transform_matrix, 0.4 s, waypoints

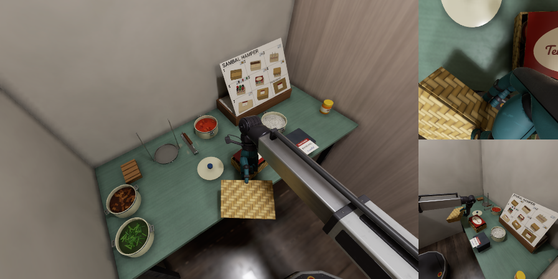R 667 -142 129, -59 70 -41, 27 -30 -91, 43, tips 15 16 122, 23 74 123, 6 75 123, -8 29 64, -17 31 56. Base. Camera 476 166 847, 49 -40 -77, -72 -69 -11
matrix: 0.762 0.270 -0.588 0.667 0.647 -0.304 0.699 -0.142 0.010 -0.913 -0.407 0.129; gripper: 0.043; thumb: 0.015 0.016 0.122; index: 0.023 0.074 0.123; middle: 0.006 0.075 0.123; ring: -0.008 0.029 0.064; little: -0.017 0.031 0.056
base: 0.000 0.000 0.000

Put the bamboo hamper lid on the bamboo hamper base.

matrix: 0.971 0.099 -0.219 0.668 0.240 -0.359 0.902 -0.180 0.010 -0.928 -0.373 0.140; gripper: 0.029; thumb: 0.018 0.052 0.110; index: 0.022 0.055 0.119; middle: 0.006 0.057 0.117; ring: -0.008 0.029 0.063; little: -0.017 0.031 0.058
